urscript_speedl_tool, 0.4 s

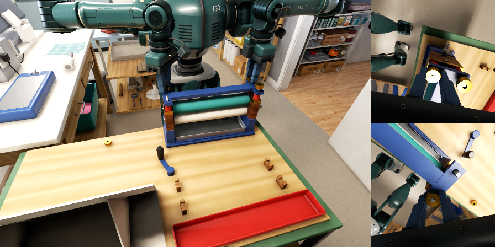R -70 331 563, 0 100 0, -42 0 -91, 24. L 225 330 621, 0 100 0, 26 0 -96, 25. Base. Camera 548, 0 66 75, 100 1 0

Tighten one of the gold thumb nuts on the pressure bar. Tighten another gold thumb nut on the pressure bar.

speedl(in_tool([0.000, 0.000, 0.000, 0.00, 0.00, 2.08]), a=5) # right
rq_move(226) # right
speedl(in_tool([-0.001, 0.000, -0.002, -0.01, 0.00, 2.16]), a=5) # left
rq_move(228) # left
set_base([0.000, 0.000, 0.000])
